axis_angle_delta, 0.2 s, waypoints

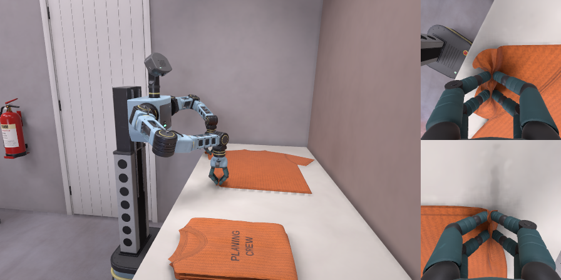R 449 -196 19, 0 0 -100, -100 -4 0, 0, tips 18 -9 128, 19 7 127, -19 8 128, -19 -8 128. L 332 271 23, -1 0 -100, 84 55 -1, 1, tips 18 10 128, 19 -7 128, -19 -8 129, -19 8 128. Base. Camera 602 -1429 544, -15 96 -24, 99 16 1

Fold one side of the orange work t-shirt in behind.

right position: -0.6 -0.1 1.2; rotation: 0.26 0.96 -0.06 0.2; thumb: 0.0 2.2 -1.3; index: 0.0 -3.2 -2.3; middle: 0.0 -3.2 -2.3; ring: 0.0 3.3 -2.4
left position: -0.6 0.1 2.1; rotation: -0.08 0.92 -0.38 2.1; gripper: 0.0; thumb: 0.0 -2.2 -1.3; index: 0.0 3.2 -2.3; middle: 0.0 3.4 -2.5; ring: 0.0 -3.4 -2.5
base: 0.0 0.0 0.0
